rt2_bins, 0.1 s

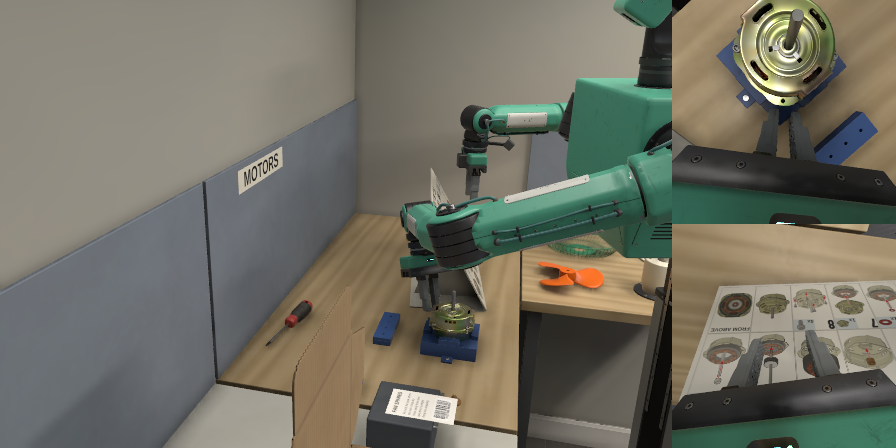R 267 -511 1072, 0 1 -100, 0 100 1, 50. L 426 -142 908, -13 34 -93, 92 39 1, 13. Base. Camera 660 1187 1563, -1 -95 -32, -100 1 0

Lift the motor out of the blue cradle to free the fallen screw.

0 128 128 128 128 128 128 139 128 129 127 128 128 128 224 128 128 128
